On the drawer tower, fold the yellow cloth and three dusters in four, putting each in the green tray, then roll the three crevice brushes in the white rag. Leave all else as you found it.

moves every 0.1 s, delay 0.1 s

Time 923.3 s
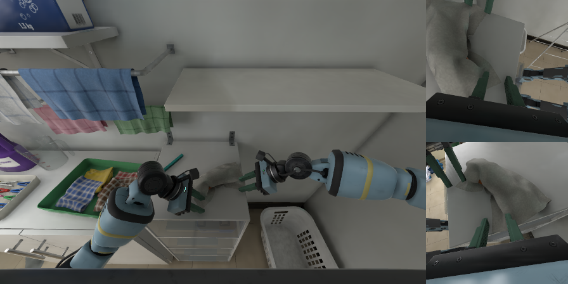C543 R523629321430571509513500599035e623566275 L488630302557582502504500400034e413623251 E500543

hold
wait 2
R501501500 L499501500
R501502500 L500503500
R500503500 L500503500
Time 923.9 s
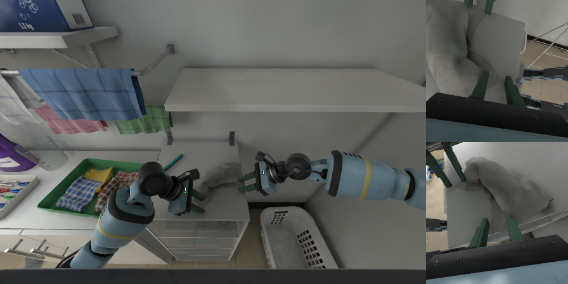C543 R523630321430571509513500599035e622566275 L488630302557582502504500400034e413623251 E500543

R500503500 L500503500
R500503500 L500504500500500500500
hold
hold
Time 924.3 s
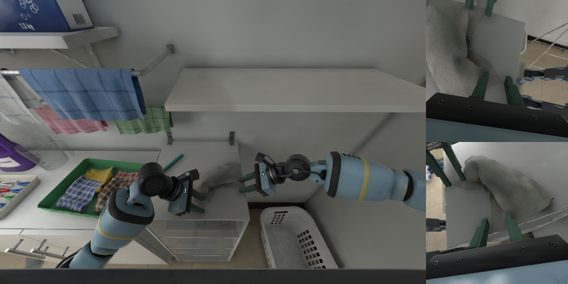C543 R523631322430571509513500599035e622567276 L488631302558582503504501400034e413623250 E500543

R500501501
R500501501500500500494 L500503500499500501496
hold
hold
R500502500
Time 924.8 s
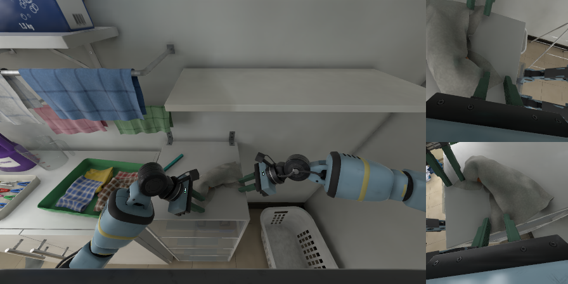C543 R523631322430570509513500599029e622567275 L488631302557582503504501400030e413623250 E500543

R500503500499500500492 L500503500499500500494
hold
R500502500499500499503
R500503500
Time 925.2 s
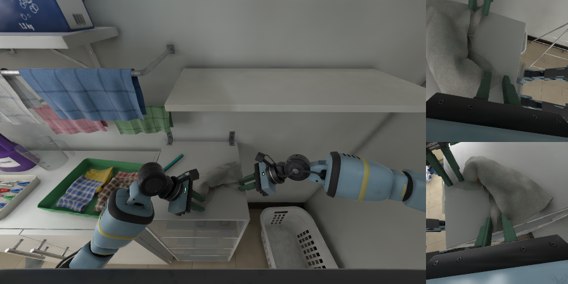C543 R523631322429570509513500599021e622567275 L488631303558582503504501400024e413623250 E500543

R500503500500500500495 L500503500499500501493
hold
R500502500 L500503500
R500503500499500499500
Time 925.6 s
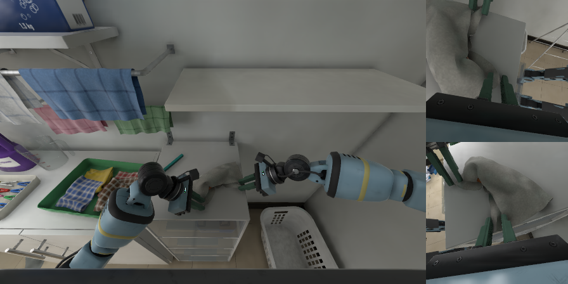C543 R523631322429570510513499599019e622567275 L488630303558582503504500400017e413623251 E500543

R500503500499500499492 L500503500500500501496
hold
L500503500
L500503500499500500500
R500502500499500500494 L500503500499500500494
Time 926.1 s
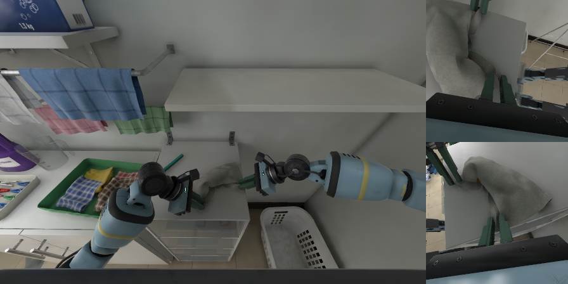C543 R523631322430570510513500599012e622567276 L488630303557582503504501400013e413623251 E500543

R500503500499500500494 L500503501499500500494
L500503500499500501495
R500503500500500499500
hold
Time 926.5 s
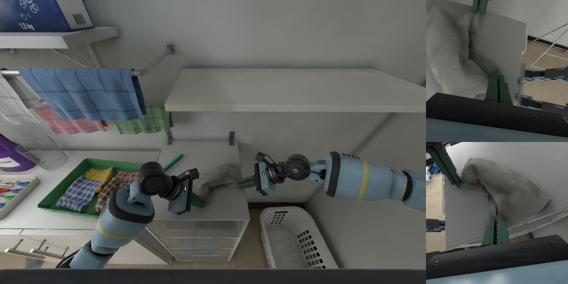C543 R523631322429570509513500599003e622567276 L488630303558582503504501400002e413623251 E500543

L500504500
hold
L500503500
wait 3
R500502500
hold
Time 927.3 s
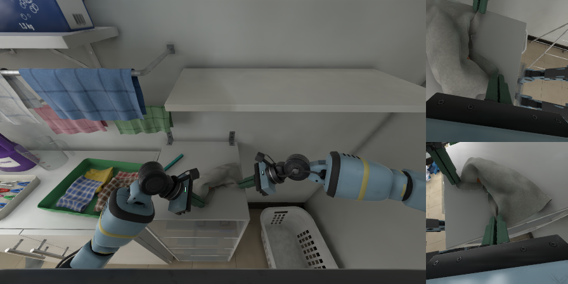C543 R523631322430570509513500599003e622567276 L488630303557582503504500400002e413623251 E500543

R500503500
hold
L500504500
hold
hold
L500503500
hold
hold
L500504500
hold
L500503500
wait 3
L500504500
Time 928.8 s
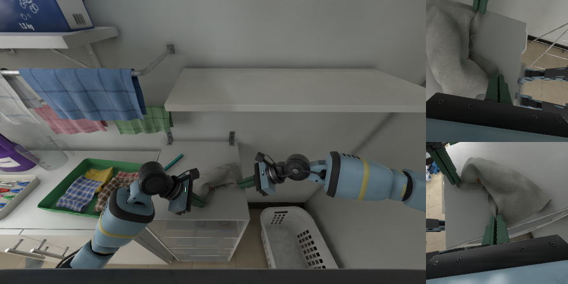C543 R523631322430570510513500599003e622567276 L488630303557582503504500400002e413623251 E500543

hold
L500503500
hold
R500504500
L500504500
R500503500
L500503500
hold
hold
L500504500
hold
L500503500
hold
hold
L500504500
hold
L500503500
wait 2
L500504500
hold
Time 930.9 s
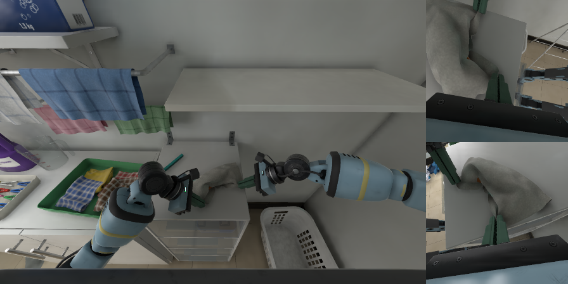C543 R523631322430570510513500599003e622567276 L488630303557582503504500400002e413623251 E500543

hold
L500503500
hold
R500504501
R500503501 L500504500
hold
hold
L500503500
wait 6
R500501500 L500500500
R500498500 L499497500
R500494500 L498492501500500500500
R500490501500500501500 L496488501500500499500
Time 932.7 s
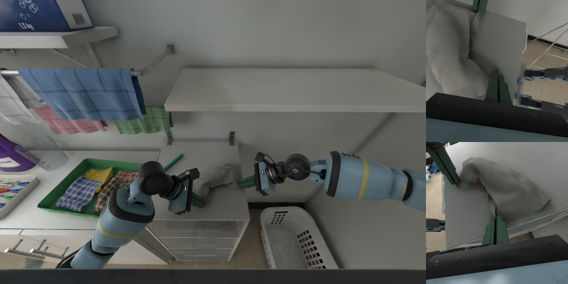C543 R523630322430571509513500599002e622567275 L488630303557582503504500400002e413623251 E500543

R501489502499500502500 L494487501500499497500
R501489503499499503500 L491488503500499496500
R501489506499499503500 L489489505500499495500
R501490508499500503500 L488490507500499495500
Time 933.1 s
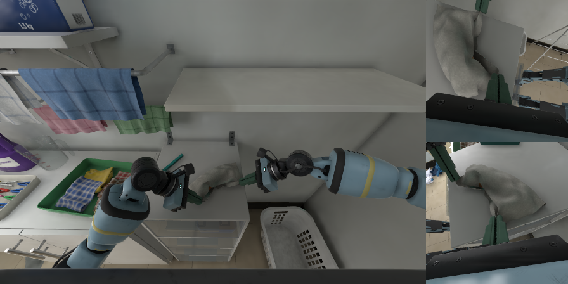C543 R523626323428569508513501599002e623566275 L485625304560580503505500400002e412622252 E500543

R501490509500500504500 L488490508500499495500
R501491509499499504500 L488490509500499496500
R501491509498500504500 L490491509500499496500
R500491509498501504500 L492491510500498496500
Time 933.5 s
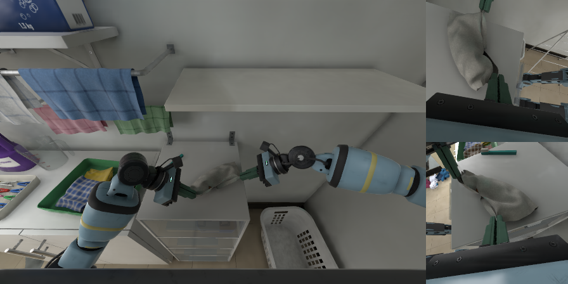C543 R524621327424565507512503599002e623567275 L480620307565576505507500400002e409621252 E500543

R500491510498502504500 L493491511500498496500
R500491510497501505500 L494491511500499496500
R500491511496501505500 L494491513500499497500
R499492511497502505500 L495491513500499497500
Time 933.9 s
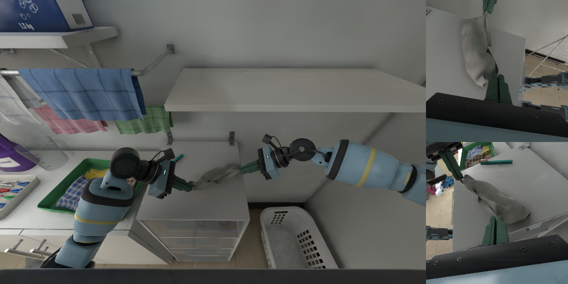C543 R524617331421560506513507599002e622568275 L477616312570572506509500400002e408620253 E500543

R499492511497502505500 L495492513501499497500
R499494510497501504500 L496493513501499497500
R499495509498501503500 L497494511500499497500
R499496507499501503500 L498497508
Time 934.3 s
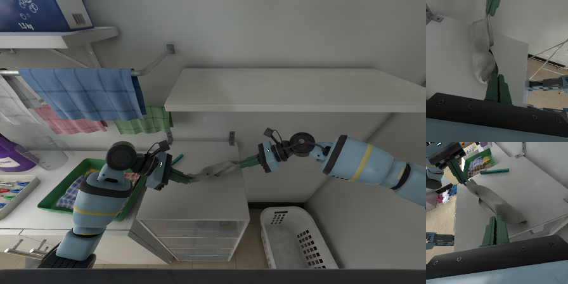C543 R523614335417555505514513598002e620569277 L475613317573568508510500401002e408619256 E500543

L500499504
L500499501
hold
hold
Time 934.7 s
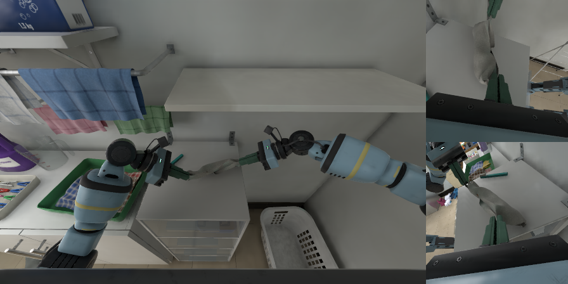C543 R523613337415553505515515598002e619570277 L475612319574567508511500401002e408618258 E500543

hold
hold
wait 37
R501500497 L500500499
R501500493 L499501497
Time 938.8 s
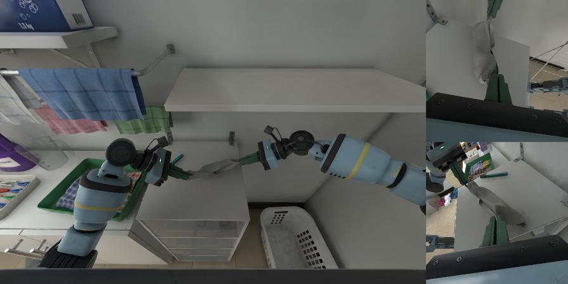C543 R523613337415553505515515598002e620570277 L474612319574567508511500401002e408618257 E500543

R501501489 L498502495
R501502486 L498503494500501500500
R502503485 L498504494
R502504485 L498505495500501500500
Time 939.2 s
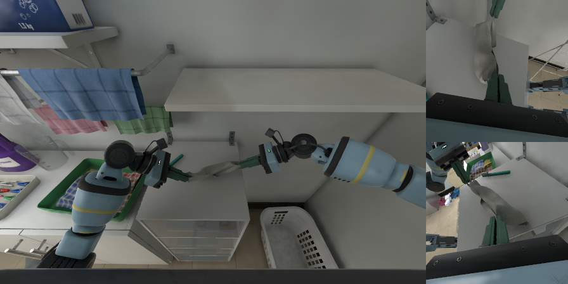C543 R523613333415553505515515598002e622570275 L474612318574567507510500401002e408619256 E500543

R501505485 L498506496500501499500
R501505486e506497494 L498507497500501499500
R500506486 L498509498500501500500
R500508487 L498510499
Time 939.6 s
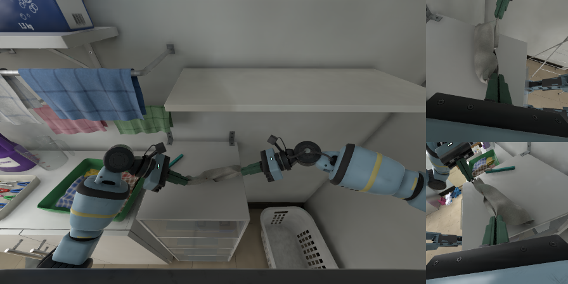C543 R524615326415553505515515598002e625569271 L473615316574566506509499400002e407620253 E500543

R500512487499500500500 L499512500
R501513488 L499513500
R501511492 L499511501
R500508497 L499508502
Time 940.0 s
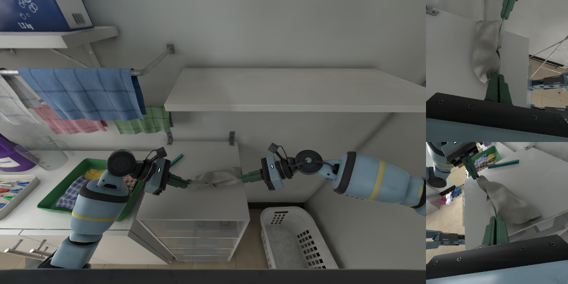C543 R524620321415553505515515598002e626570269 L473620315574567506508500400002e406621251 E500543

R499505505 L498505507501499500500
R499503511 L498502513500498500500
R499501515 L498501518500498500500
R499501516 L499501520500498500500
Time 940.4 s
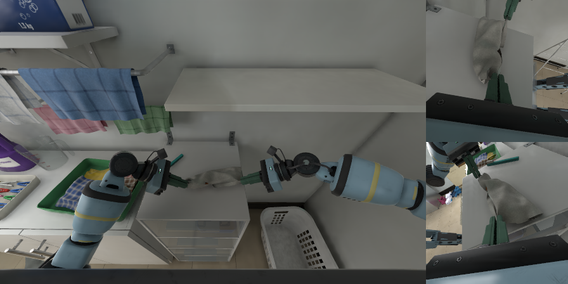C543 R524622322415553505515515598002e625572270 L472622318574567507509500400002e407621251 E500543

R500502516 L499502518500498500500
R500502515 L500502517
R500503514 L500503516501498501500
R500503514 L500503516
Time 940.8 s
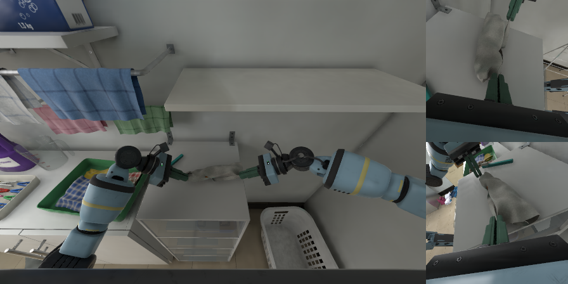C543 R523623329415553505515515598002e622574273 L472623326574566508511500401002e408619256 E500543

R500504514 L499503515500499500500
R500503514 L499503515500499500500
R500504513 L500504515500498500500
R501503512 L500503514
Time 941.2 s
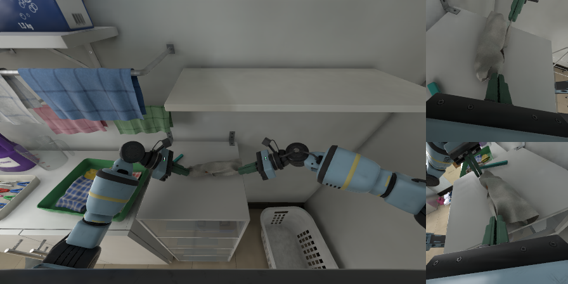C543 R523624335415553505515515598002e618575276 L472624333574567510513500401002e410618260 E500543

R500503510 L500503510
R500502507 L500502507500499500500
R500501504 L500501504
hold
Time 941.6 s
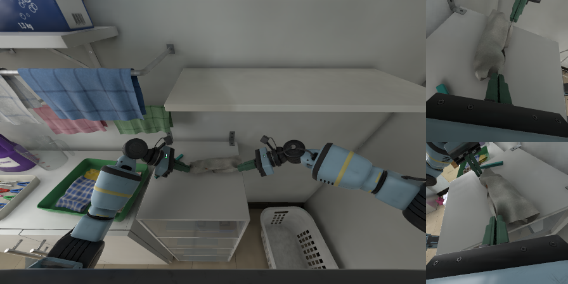C543 R523626339415553505515515598002e616577278 L472626337574567511515500401002e411616262 E500543

hold
hold
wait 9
R500499497 L500499497500501500500
R499497493 L499498493500502500500
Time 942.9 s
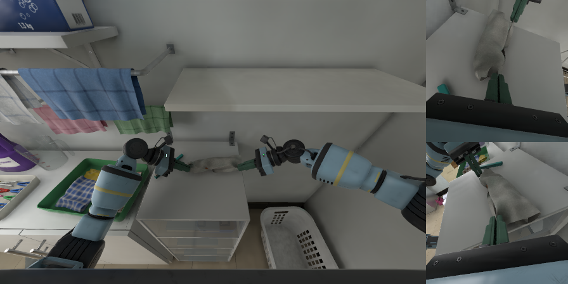C543 R523626339415553505515515598002e616577278 L472626338574567511515500401002e411616263 E500543

R499496488 L499496489500503500500
R499494485 L499494486500503500500
R499493484501500500500 L499492484500504500500
R498492483e510490493 L499492483500504500500
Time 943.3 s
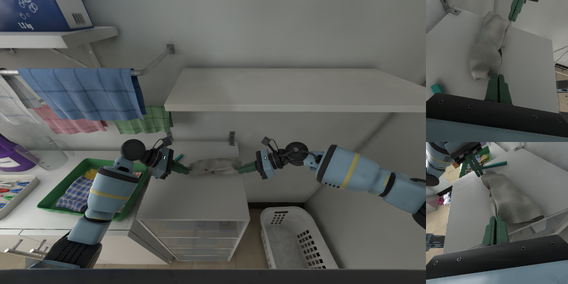C543 R523623334415553505515515598002e618575276 L471624332574567508511500401002e410617261 E500543

R499491483 L499491483
R499490483 L499490483
R499490483 L499490483
R499489484 L499489484
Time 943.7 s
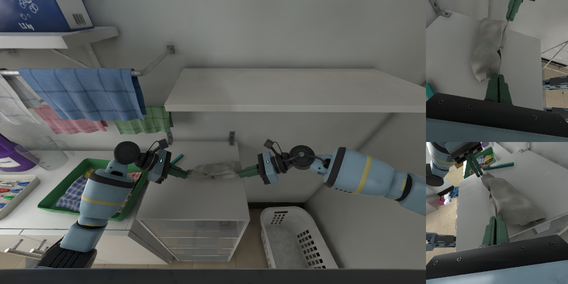C543 R522620327415553505515514598002e623572273 L471620325574567506508500400002e408618258 E500543

R499488485 L499488485
R500487485 L499488485
R499487485 L499487485
R499488485 L500487485
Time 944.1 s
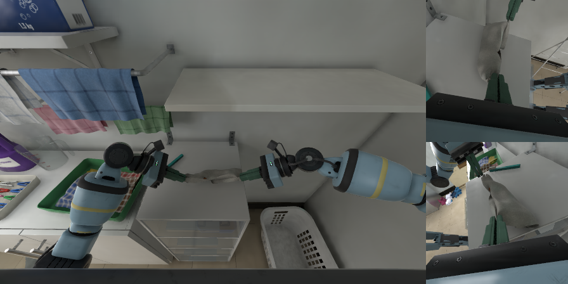C543 R522614320415553505515514598002e626568270 L471615319574567506508500400002e406619255 E500543

R499488484 L500487484
R500488484 L499488484
R500488485 L499489486
R500489487 L499490487
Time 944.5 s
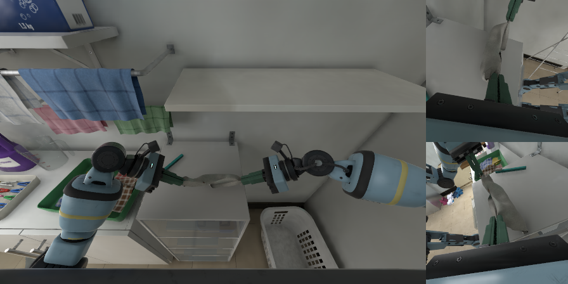C543 R522609314415553505515514598002e629565267 L471609312574567507508500400002e404619253 E500543

R499491490 L499491490500501500500
R500494493 L500494493
R500497496 L500497496
hold
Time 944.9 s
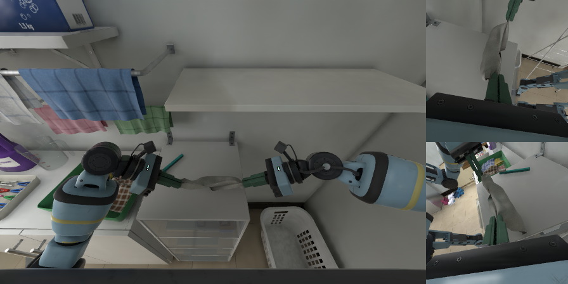C543 R522606310415553506515514598002e631563265 L471606308574567506508500400002e403619252 E500543

hold
hold
hold
hold
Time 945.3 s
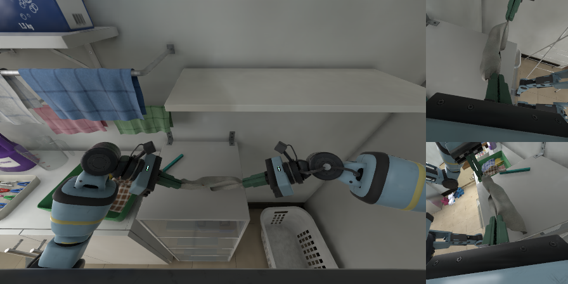C543 R522606310415553505515514598002e631563265 L470606308574567506508500400002e403619252 E500543

hold
hold
hold
hold
L500499500e490495502
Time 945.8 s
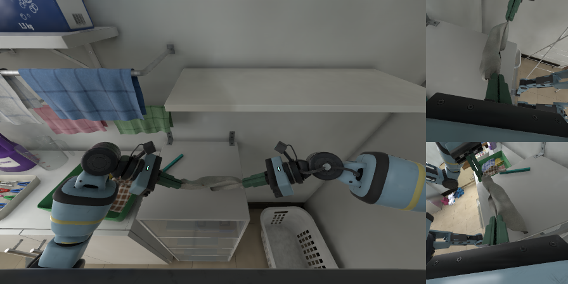C543 R522606310415553505515514598002e631563265 L470606308574567506508500400002e403619252 E500543

Le475486504
L499500501e466480504
Le465476503
L499500500500499500500e467474503
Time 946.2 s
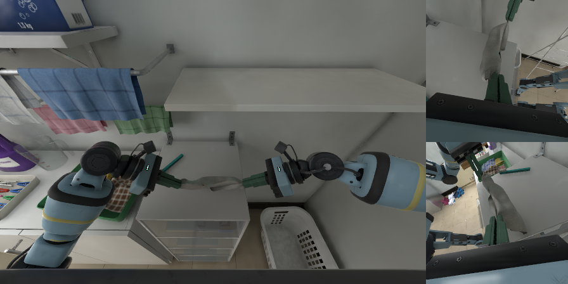C543 R522606309415553505515514598002e631563264 L471606308574567506507500400002e395614253 E500543

Le469473504
L499500500e472472504
Le475471505
Le478471505
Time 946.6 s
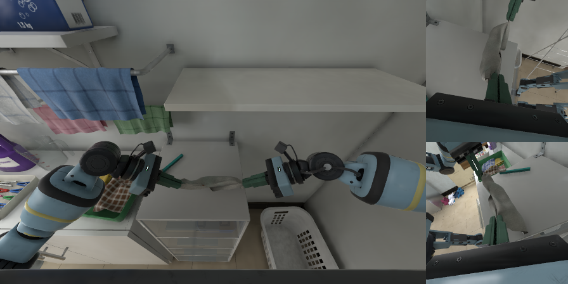C543 R522606309415553505515514598002e631563264 L471606308574567506508500400002e382602255 E500543

Le480471505
Le482471505
L499500501e485472505
Le487473505
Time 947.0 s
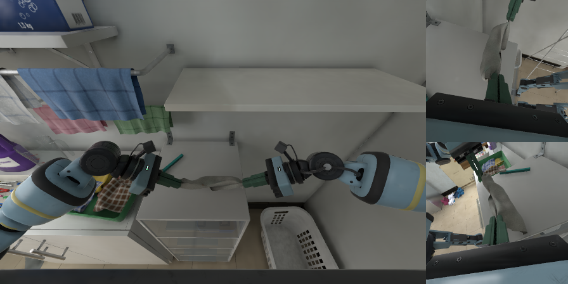C543 R522606309415553505515514598002e631563264 L471606308574567506508500400002e373590257 E500543

Le489473505
Le490474505
L499499500e492475505
Le493477504
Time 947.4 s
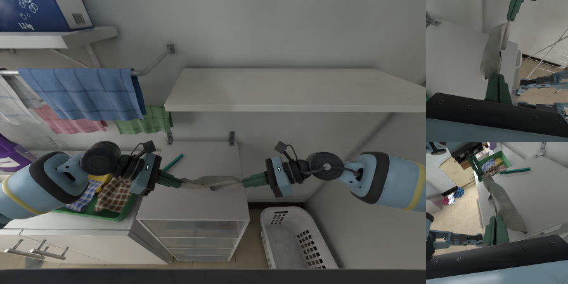C543 R522606310415553505515514598002e631563265 L471606308574567506507500400002e368579260 E500543

L499499500e494477504
L499500501500499500500e495478504
Le497479505
Le498479505
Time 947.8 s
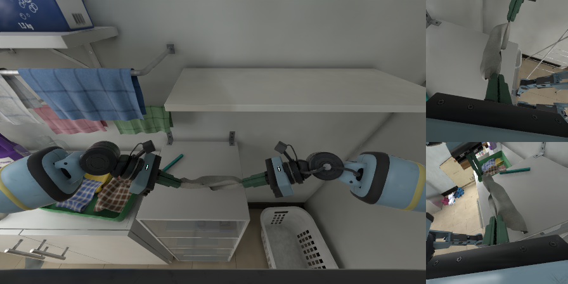C543 R522606309415553505515514598002e631563265 L470606308574567506508500400002e366569261 E500543

Le499479505
Le500480505
Le500480505
Le501480505
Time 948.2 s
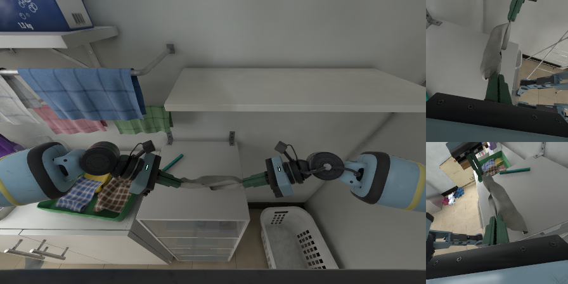C543 R522606309415553505515514598002e631563264 L471606308574567506508500400002e365560263 E500543

L500499501e501480505
Le502479505
Le503480505
Le504479505
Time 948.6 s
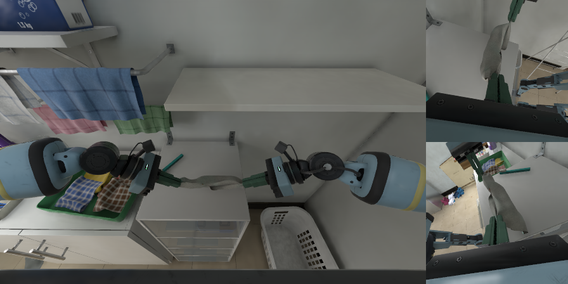C543 R522606309415553505515514598002e631563264 L471606308574567506508500400002e365551265 E500543

R500501500498501500500 L499501500499499500500
R500501500496503500500 L499501500497497500500
R500501501494504501500 L499502500494494499500
R500502501492505501500 L500502501492492499500
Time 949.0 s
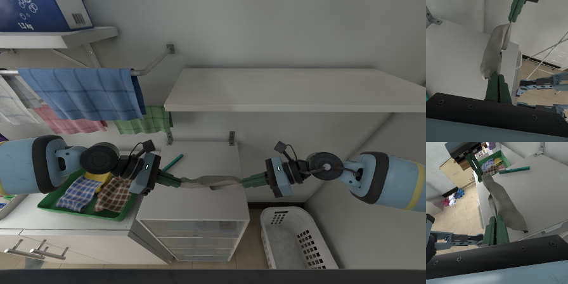C543 R521606310415553505517517597002e631563265 L470606308574567506510498400002e366546267 E500543

R501503501490506502500 L500503501490491499500
R501504501489507502500 L500503502489490498500e501494502
R501505502488507502500e499498502 L500504502489490498500
R500504502488507502500 L500504503489490498500
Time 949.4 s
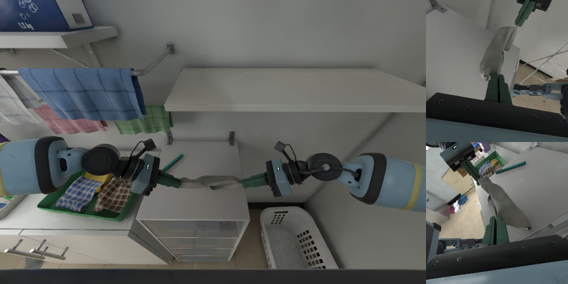C543 R522607310415552505525531592002e631563265 L471607308575566506522483404002e367545267 E500543

R500503503488507501500 L499504503489489498500
R500505502488507501500 L499505503488489498500
R500504503489507502500 L500504503489490499500
R500505503488507502500 L500504503489490499500
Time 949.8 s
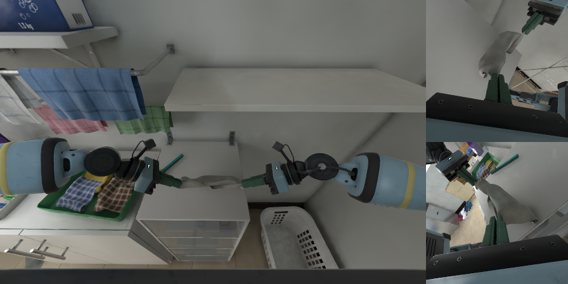C543 R521609311414551505533547582002e631563266 L470609309576565507536467413002e367545268 E500543

R500505504488507502500 L500504504489490498500
R500505504488507502500 L500505504488490498500
R500506504488507502500 L499506504488490498500
R500506504488507502500 L499506505489490498500
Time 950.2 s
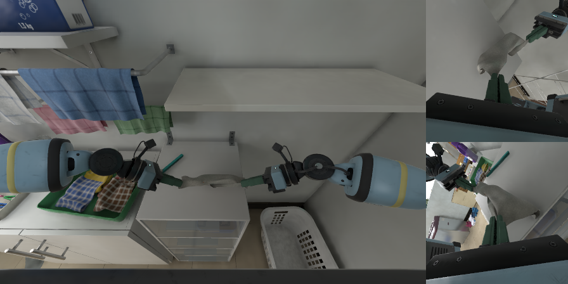C543 R521611313413550505539562568002e630564267 L471611311576564507547452426002e368545269 E500543

R501506505488506502500 L499506506489490498500e503497504
R501506506488507502500 L500506506489490498500e505493506
R500506507488507502500 L500506507489490498500e506493507
R500506507488507501500 L500506508489490497500e506495507
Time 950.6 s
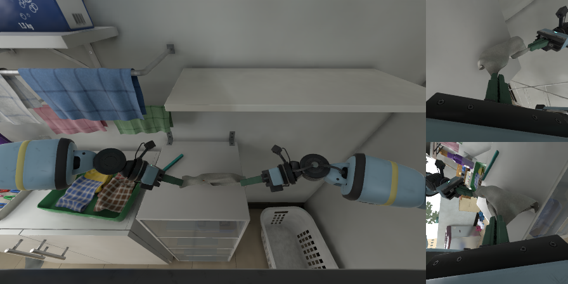C543 R521614315413548505544574551002e629565268 L470614313577563508555439443002e370544271 E500543

R500507508489506501500 L499507508489490498500e506497507
R500506509489506502500 L499507509490490498500e505498506
R501507509490505502500 L500507510491491498500e505500506
R501508511492504501500 L500508511493493499500e507502507
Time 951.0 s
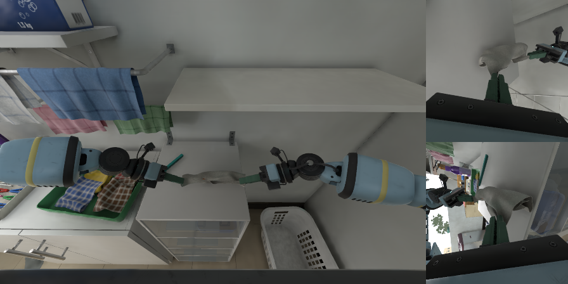C543 R521616318412547505546582534002e627566269 L470616316578562509560430462002e372543274 E500543

R500509513494504500500 L500509513494494500500e506504507
R500508515494504500500 L499508515494494499500e506504507
R500508516494503500500 L499508515494494499500e507504508
R501506517494503501500 L499506516495494499500e507503507
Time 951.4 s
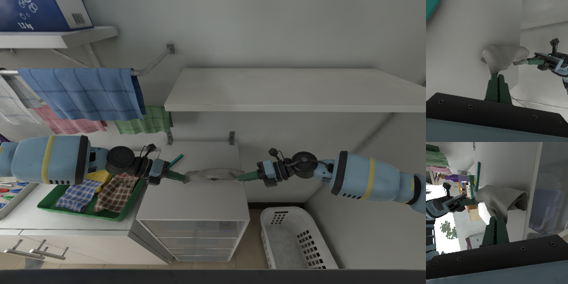C543 R521620323412547505547586521002e624568272 L470620322578562510562425475002e375544277 E500543

R500506516496503500500 L500506516497495500500
R500506515498502500500 L500506516498497500500
R500505515 L500505516499498500500
R501505516 L500504516500498500500
